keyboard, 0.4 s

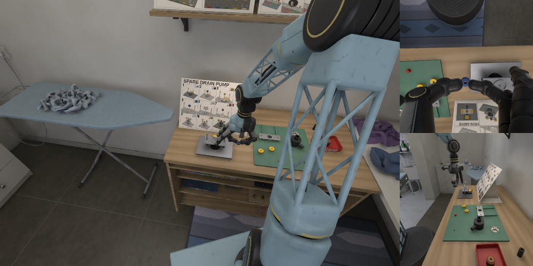R 188 701 627, 0 100 -1, -97 0 25, 11, tips 0 -20 158, 30 101 174, 0 14 161, -30 101 174. Camera 1638, 0 71 70, 100 0 0

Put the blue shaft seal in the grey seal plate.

> a65 r20 w32 e16 x11
